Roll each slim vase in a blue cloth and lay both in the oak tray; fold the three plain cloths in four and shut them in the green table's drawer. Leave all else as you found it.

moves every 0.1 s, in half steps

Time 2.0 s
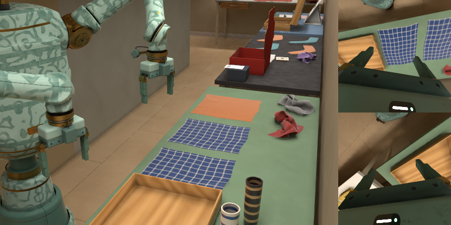C521 R428625475500600500570500572110e366550443 L487605554501600500569499572110e474514616

hold
B501503503
B505509512
L501500501 B510518523
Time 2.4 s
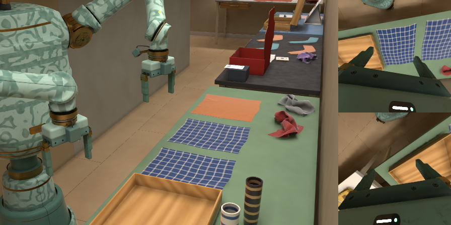C521 R432625477500600500568500573110e369550443 L489605558501600501567499574110e475514618

B514528535
B517536543
R501498504 B520542551
B522546556
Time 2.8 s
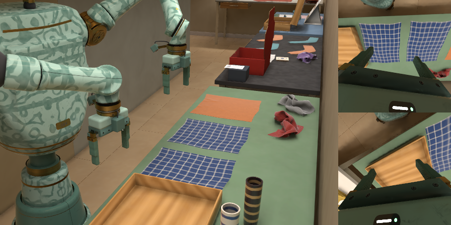C521 R460625495500600500558500582110e399551451 L506605582501600501557499582110e483514637

B523548558
B523547557
B521545554
B519541550
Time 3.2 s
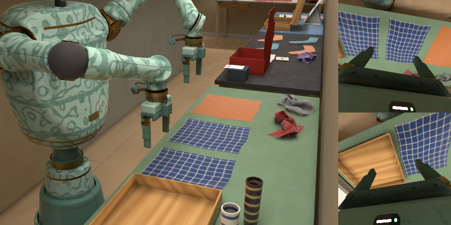C521 R490625521499600500543500590110e438550468 L522605614500600501542499591110e489514665

B516534542
B513526533
B509517521
B504507509
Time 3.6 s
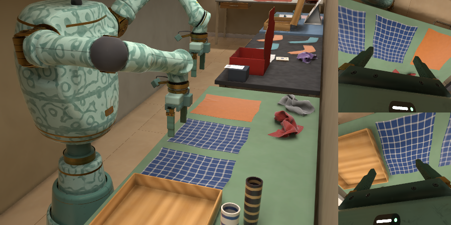C521 R504625536499600500535501594110e459550481 L527606632500600500534500594110e490514683

hold
hold
R499502499 L499502499 B500500500
R501514501e504508501 L501516501e501504490
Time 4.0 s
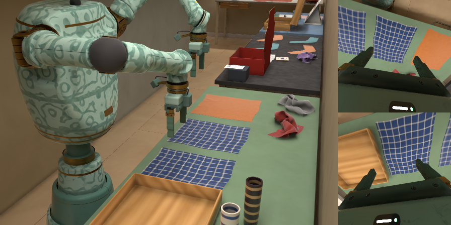C521 R503625535500600500535500594110e460551481 L527606632501600501534499594110e490514683

R501532501e508520500 L501532501e500514486
R500546500e510534499 L500544500e503526486
R499552499501500501500e511542497 L499552499e508532486
R499548501e511540497 L500548500e507532490
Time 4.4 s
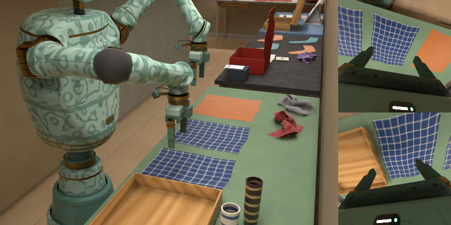C521 R504636535499600500535500594110e462557481 L527616632501600501534499594110e491518680

R499542501e510536496 L500542500e506534494
R500538500e510536496 L499538501e504534496
R500538500e510536496 L497538500e504532496
R500534500e510532496 L499534499e503532497
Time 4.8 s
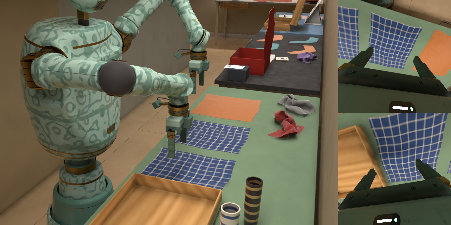C521 R504644536499600500535500594110e464565480 L527625632501600501534499594110e493525679

R499536501e510532496 L499536501e503532497
R497532500e508530494 L499532501e500530497
R497518500499500499500e507522493 L497520500e493524499
Re504508496 Le492510500
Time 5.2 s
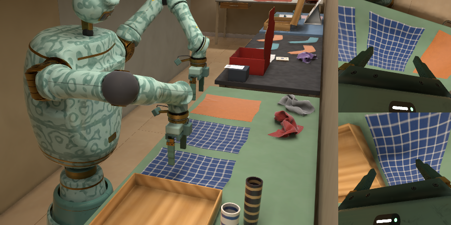C521 R504650536500600500535500594110e466571479 L527631632501600501534499594110e492532679

L497498500
hold
hold
hold
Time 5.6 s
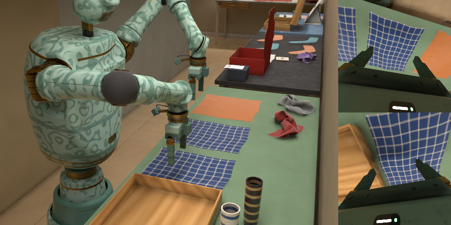C521 R503650536500600500535500594110e466571479 L527630632501600501534499594110e492532678

R514498480499500493500
R527494459494500483496
R537492443491500477500
R542490435490500473500
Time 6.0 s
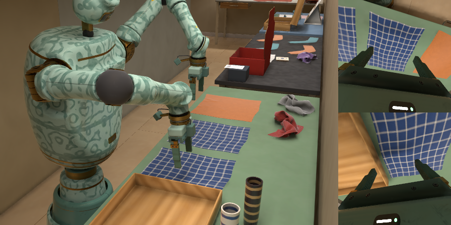C521 R510648526512599495535500594106e463569475 L527630632501600501534499594110e492532678

R548490426489500472500
R552488422489500469496
R555486416487500468500
R558484414487500465500
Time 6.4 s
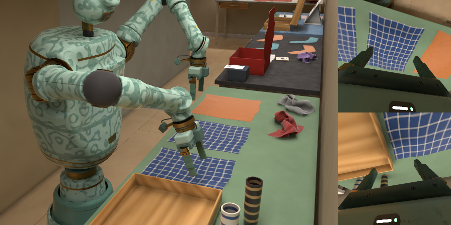C521 R522646509534593487535500594102e456568469 L527630632501600501534499594110e492532678

R558484414486498463500
R556484415486498463496
R554484418486500466500
R552484422489500469500
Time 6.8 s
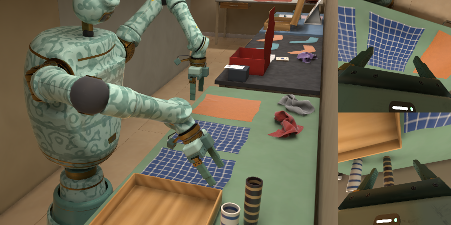C521 R534642491557580479535500594098e450570463 L527630632501600501534499594110e492532678

R545486429490500470500
R541488436490500473496
R534490449491500477500
R527490462494500483500
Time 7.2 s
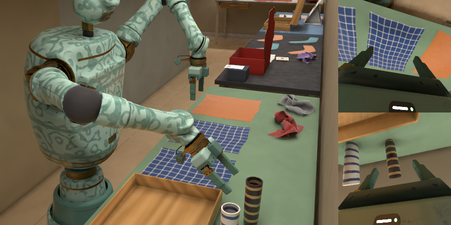C521 R542640479570567474535500594094e446575460 L527630632501600501534499594110e492532678

R513494479496500490500
hold
hold
hold
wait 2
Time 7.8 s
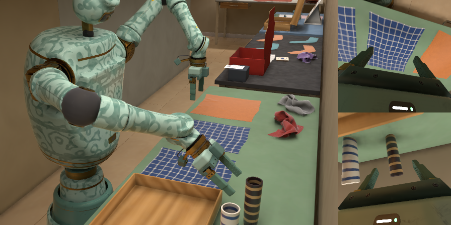C521 R543640477572565474535500594094e445576459 L527630632501600501534499594110e492532678

hold
R501498501
hold
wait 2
R510508496500500500493
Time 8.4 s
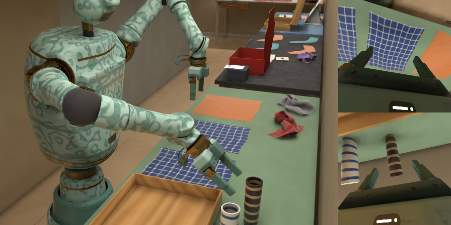C521 R544640477572565474535500594094e446576460 L527630632501600501534499594110e492532678

R523520491500500500486
R532528487
R538530484500500500493
R538532482
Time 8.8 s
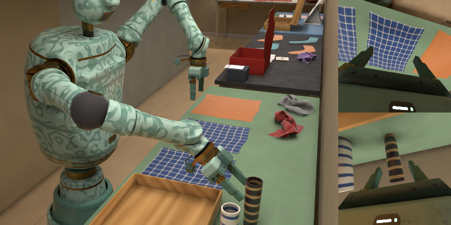C521 R550645474571565474535500594073e450580462 L527630632501600501534499594110e492532678

R537530483500502497493
R532524487
R524520490500500500500
R513510493
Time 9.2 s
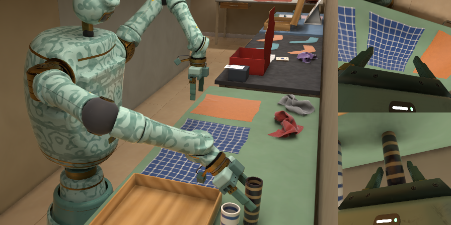C521 R557651471571565473535500594066e455585466 L527630632501600501534499594110e492532678

R504502499
hold
hold
R497498500500500500460
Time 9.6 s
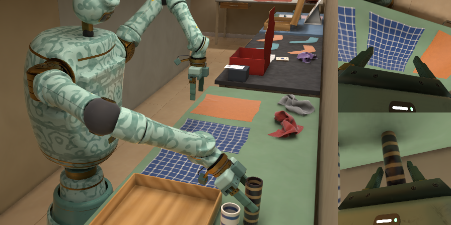C521 R558651471572565473535500594062e456585467 L527630632501600501534499594110e492532678

R499498499500500500460
R500498500500500500460
R500498500500500500490
R499498501500500500490
R499498501499500499490
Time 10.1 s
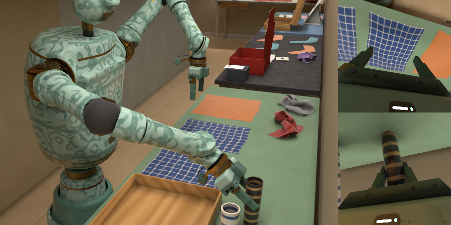C521 R558651471571565473535500594044e456585467 L527630632501600501534499594110e492532678

hold
hold
hold
hold
R500470500503502500500
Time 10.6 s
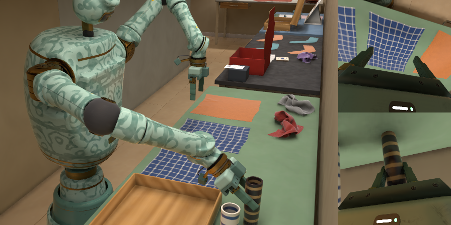C521 R558651471572564473535500594044e456585467 L527630632501600501534499594110e492532678

R500440500504504501500
R500422503506506503500
R500424506507506504500
R500442508508506503500
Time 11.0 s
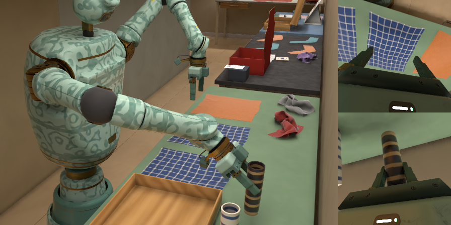C521 R558637472569567473539497592044e455576466 L527630632501600501534499594110e492532678

R499468510510508504500
R494486517514510506500
R489490525516512507500
R482494533517514508500
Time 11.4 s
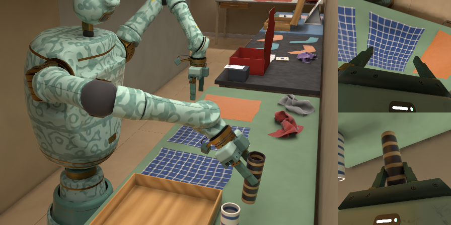C521 R557633475565572475545490589044e455573467 L527630632501600501534499594110e492532678

R477496540520516508500
R473496547524518510500
R469496551524520510500
R465496555525520511500
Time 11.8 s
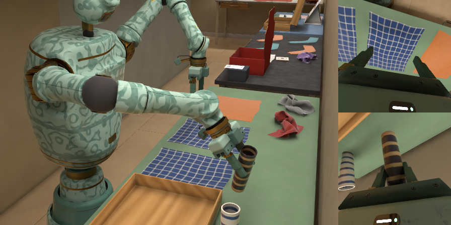C521 R551633485556580480557479579044e456571468 L527630632501600501534499594110e492532678

R462498558527520513500
R461498562528522514500
R462498564530522513500
R462498564530522513500
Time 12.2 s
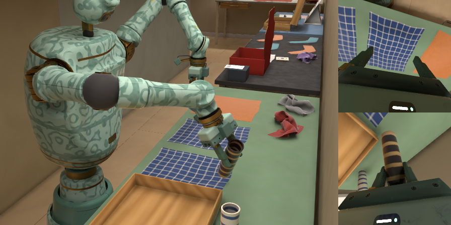C521 R543632498546588489571471564044e456569468 L527630632501600501534499594110e492532678

R461500560528522514500
R462500558527522513500
R465500555528520511500
R468500552528520511500
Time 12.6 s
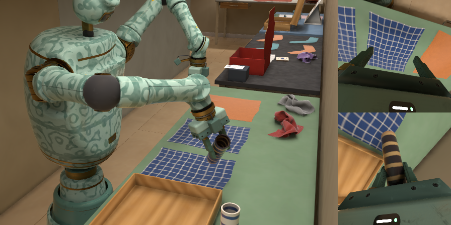C521 R535633510536593501583467545044e456571468 L527630632501600501534499594110e492532678

R469500548525520511500
R468504547525520511500
R466506548527520513500
R465512550530522513500
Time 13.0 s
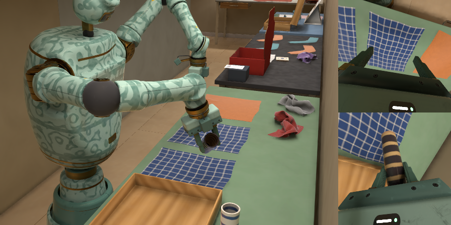C521 R528634521529594515591468525044e456574467 L527630632501600501534499594110e492532678

R465516550530522513500
R465518550530522513500
R465520550530522513500
R465524550530522513500
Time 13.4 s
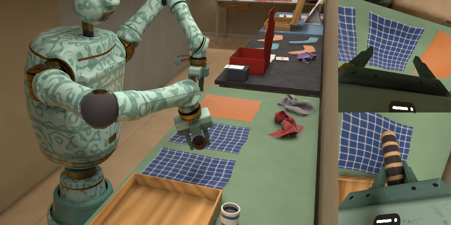C521 R521638531524592531597474503044e454581466 L527630632501600501534499594110e492532678

R468526547528520511500
R468528547528520511500e489538494
R469528543527520513500
R470530538524518510500
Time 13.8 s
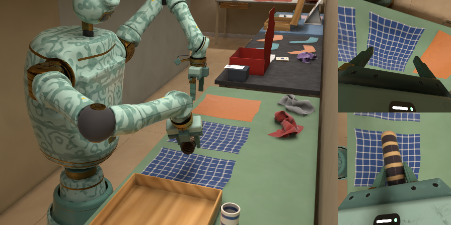C521 R514644541522587545597484483044e452590464 L527630632501600501534499594110e492532678

R475530534523516508500
R479532530520514508500
R483532526517512508500
R487532518514510506500
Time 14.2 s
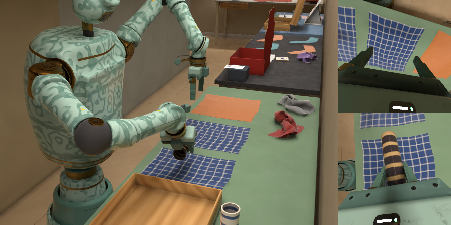C521 R510651547522581555596494471044e449599464 L527630632501600501534499594110e492532678

R490534513510508504500
R492540509508506503500
R493546507507506501500
R496544504504504501500
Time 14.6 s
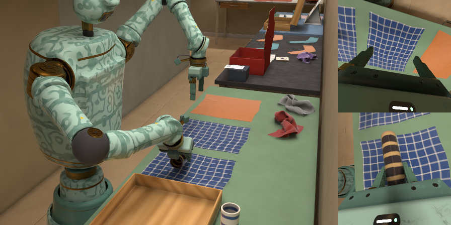C521 R508660550523577559594499466044e447606465 L527630632501600501534499594110e492532678

R496536504503502503500
R497520503
hold
hold
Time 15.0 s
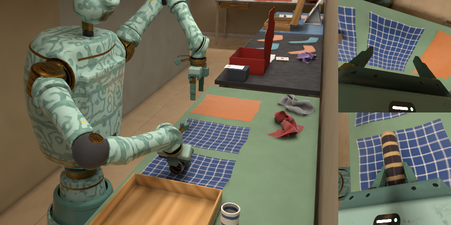C521 R508665550522577560594500465044e447609466 L527630632501600501534499594110e492532678

hold
R499498499501500499500
R499500499
R499504499
R499508499
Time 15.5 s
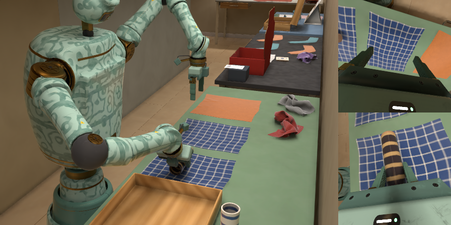C521 R508666550523576560594500465044e446609466 L527630632501600501534499594110e492532678

R496512499
R497514497
R497514497
R497510497
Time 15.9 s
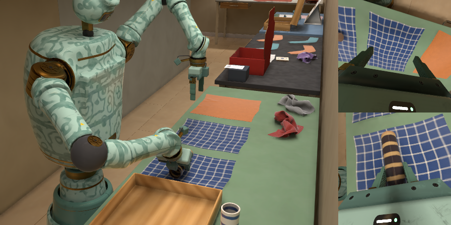C521 R508669549523576560594500465044e446611466 L527630632501600501534499594110e492532678

R497506500
hold
R500498500
hold
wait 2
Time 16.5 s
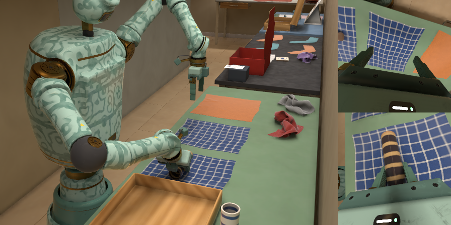C521 R507670549523576560594500465044e445611466 L527630632501600501534499594110e492532678

R499500501500502500510
R499500501500502500504
hold
hold
